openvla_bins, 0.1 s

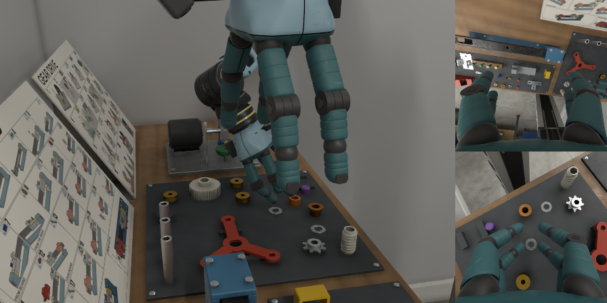R 100 67 807, 52 84 15, -35 37 -86, 21, tips 18 -19 131, 19 19 131, -19 19 131, -19 -19 131. L 39 -12 361, 2 92 39, -31 -37 88, 112, tips 19 66 131, 19 -66 131, -19 -66 131, -19 66 131. Base. Camera 1286, -2 -92 -39

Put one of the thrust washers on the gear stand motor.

127 128 129 128 128 128 48 128 128 128 128 128 128 128 128 128 128 128 128 128 128 128 128 128 128 255 128 128 128 128 128 128 128 128 128 128 128 128 128 128 128
